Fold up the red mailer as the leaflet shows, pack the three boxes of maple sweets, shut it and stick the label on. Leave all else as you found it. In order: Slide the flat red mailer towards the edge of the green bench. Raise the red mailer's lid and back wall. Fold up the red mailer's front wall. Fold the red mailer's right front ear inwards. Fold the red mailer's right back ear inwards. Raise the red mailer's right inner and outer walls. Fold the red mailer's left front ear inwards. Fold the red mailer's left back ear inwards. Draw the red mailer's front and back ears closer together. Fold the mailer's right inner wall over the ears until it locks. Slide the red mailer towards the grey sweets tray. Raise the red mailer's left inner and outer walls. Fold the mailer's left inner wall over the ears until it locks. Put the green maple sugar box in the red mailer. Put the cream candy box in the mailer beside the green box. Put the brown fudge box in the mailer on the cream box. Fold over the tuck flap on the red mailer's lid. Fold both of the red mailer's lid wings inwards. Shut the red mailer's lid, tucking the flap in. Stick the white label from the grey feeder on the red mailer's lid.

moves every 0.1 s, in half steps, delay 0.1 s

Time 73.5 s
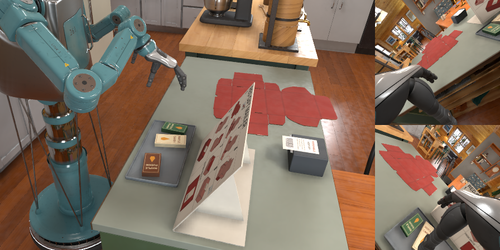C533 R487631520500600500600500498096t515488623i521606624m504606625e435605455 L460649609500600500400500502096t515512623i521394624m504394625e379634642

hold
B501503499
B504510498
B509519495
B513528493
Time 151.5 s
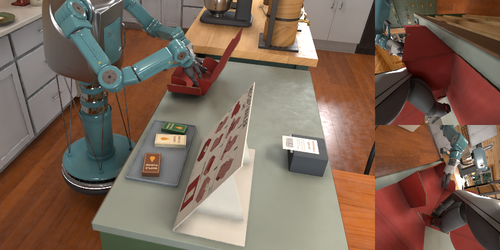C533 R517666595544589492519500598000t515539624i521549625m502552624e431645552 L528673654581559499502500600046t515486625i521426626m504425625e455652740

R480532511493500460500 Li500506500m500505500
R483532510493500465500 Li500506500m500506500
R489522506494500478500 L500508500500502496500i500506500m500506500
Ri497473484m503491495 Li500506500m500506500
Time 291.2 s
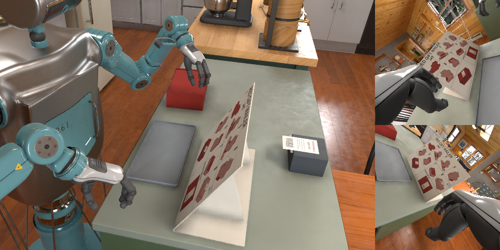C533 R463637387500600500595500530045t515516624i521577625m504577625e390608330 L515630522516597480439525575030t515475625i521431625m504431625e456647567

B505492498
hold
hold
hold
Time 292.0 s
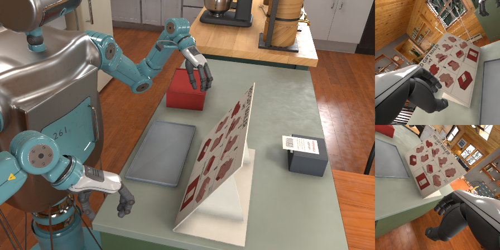C533 R463637382500600500596500529045t515516624i521577625m504577625e389608326 L516630517516597480439526575030t515475625i521431625m504431625e457647562

L564504527477488508500
L590504538470484509500
L601506543465482511500
L608506544465480511500
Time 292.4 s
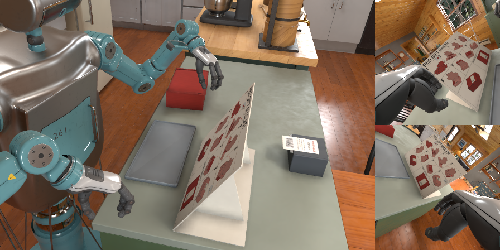C533 R463637382500600500596500529045t515516624i521577625m504577625e389608325 L527630521513594468433532567030t515475625i521431625m504431625e460646561

L611508536465480511500
L612510517469482511500
L614514498473484508500
L610516477478486506500
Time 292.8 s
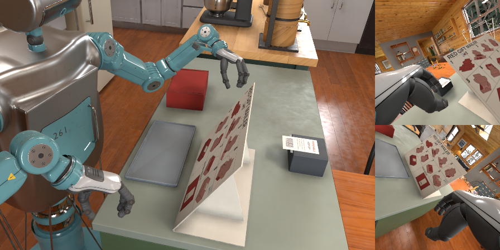C533 R463637382500600500596500529045t515516624i521577625m504577625e389608325 L550632527510584447422540548030t515475625i521431625m504431625e470642558

L605516462482488506500
L603516453485488504500
L602516450486490503500
L589516453488492502500
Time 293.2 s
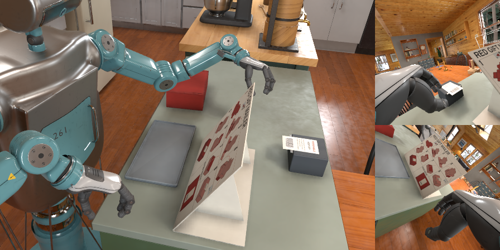C533 R463637382500600500596500529045t515516624i521577625m504577625e389608325 L572635520511576436416541535030t515475625i521431625m504431625e484637549

L573512461490492502500
L544508478
L517502490498498499500
hold
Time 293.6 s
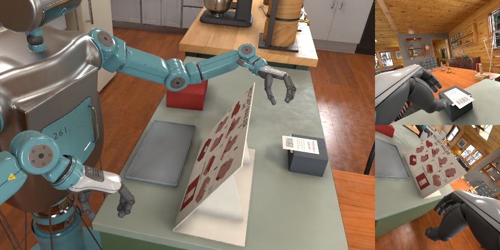C533 R463637382500600500596500529045t515516624i521577625m504577625e389608325 L587637512512572431414542529030t515475625i521431625m504431625e494630540

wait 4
L499500502
hold
hold
hold
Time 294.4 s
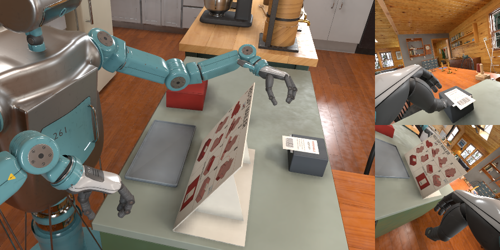C533 R463637382500600500596500529045t515516624i521577625m504577625e389608325 L588637512512572431414542528030t515475625i521431625m504431625e494630539

L499526491494500484500
L497554481488500467500
L496576474486500457500
L497578472485500452500
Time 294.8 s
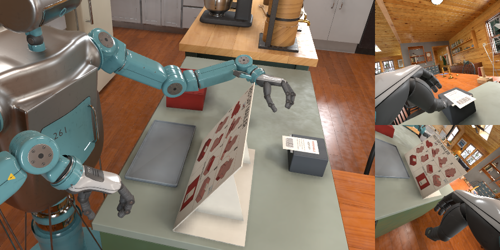C533 R463637382500600500596500529045t515516624i521577625m504577625e389608325 L588644509523565427422557526030t515475625i521431625m504431625e492636537

L496572464488498458500
L496558457489498465500
L498540454492500473500
L499526452495500481500
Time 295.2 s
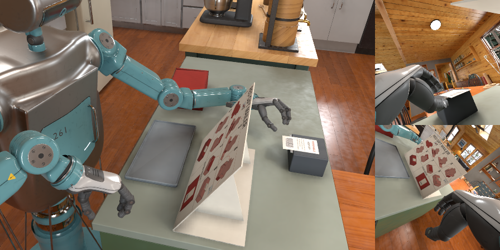C533 R463637382500600500596500529045t515516624i521577625m504577625e389608325 L588658500541547422443580518030t515475625i521431625m504431625e489644526

L501516452498500488500
L504508456
L504502460
L503500462
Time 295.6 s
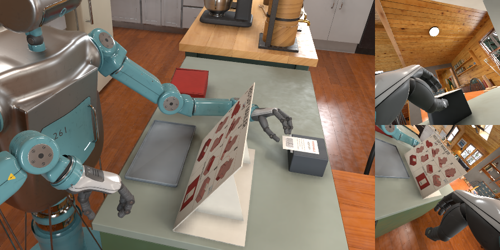C533 R463637382500600500596500529045t515516624i521577625m504577625e389608325 L588660492543544421447583517030t515475625i521431625m504431625e489645522

L504498465
L506496470
L505498483
hold
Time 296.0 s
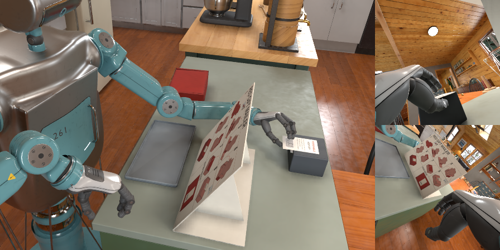C533 R463637382500600500596500529045t515516624i521577625m504577625e389608325 L589660485543544421447583517030t515475625i521431625m504431625e489646517

hold
hold
Lt500494500i500504500m500505500
hold
Lt500494500i500504500m500505500
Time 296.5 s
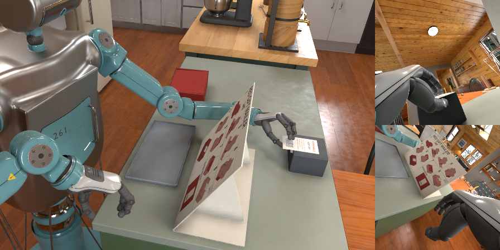C533 R463637382500600500596500529045t515516624i521577625m504577625e389608325 L589660485543544421447583517025t515473625i521432625m504433625e490646517

Lt500495500i500504500m500505500
Lt500495500i500504500m500505500
Lt500495500i500504500m500505500
Lt500495500i500505500m500505500
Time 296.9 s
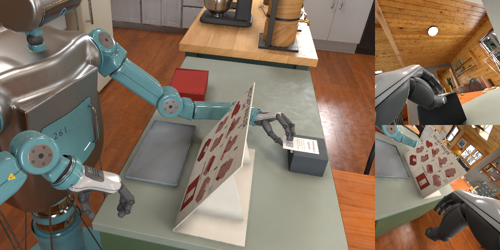C533 R463637382500600500596500529045t515516624i521577625m504577625e389608325 L589660485543544421447583517012t515466625i521438625m504440625e490646517

Lt500495500i500505500m500505500
Lt500495500i500505500m500505500
Lt500495500i500505500m500505500
Lt500499499i500505500m500500499
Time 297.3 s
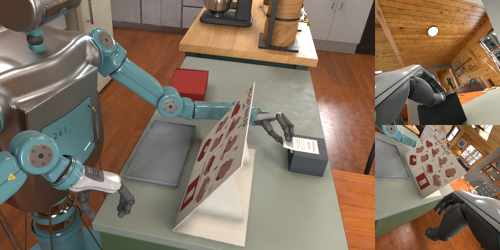C533 R463637382500600500596500529045t515516624i521577625m504577625e389608325 L589659485543544421447583517004t516462625i521443625m504444626e490646517

Li500505500m500500499
Lt500494498i500502499m500504498
Lt501486496i500505497m500507498
Lt502479493i499509495m500509497
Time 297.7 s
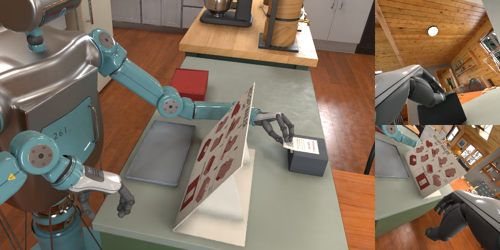C533 R463637382500600500596500529045t515516624i521577625m504577625e389608325 L589660485543544421447583517001t516461624i521447625m504443626e490646517

Lt502479492i499511495m501510496
Lt502482492i499512495
Lt501483493m501511495
hold
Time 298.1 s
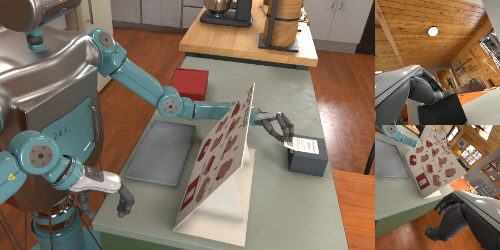C533 R463637382500600500596500529045t515516624i521577625m504577625e389608325 L589659485543544421447583517000t516457624i521447625m505444626e490646517

hold
hold
Lt502483493
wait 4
L498494504
L498484510
L496478514
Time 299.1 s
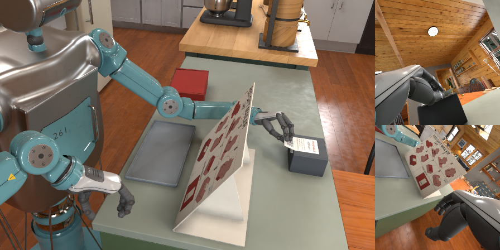C533 R463637382500600500596500529045t515516624i521577625m504577625e389608325 L589658485543544421447583517000t516457624i521447625m504445626e490646517

L497474518t501486495i499509496m500507497
L501474524t501489496i499508497m500505498
L505474535
L505474539
